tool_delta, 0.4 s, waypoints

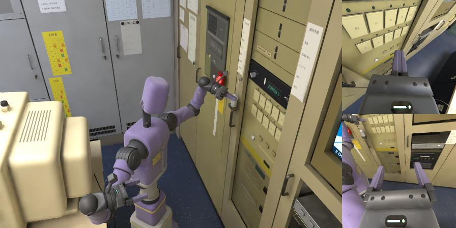R -126 754 689, 90 7 43, 44 -2 -90, 68. L 307 716 1248, 82 28 -49, -48 -11 -87, 0. Camera 2078, -1 54 84, 100 2 0

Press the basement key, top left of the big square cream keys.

R500500500 L499463521530489491501
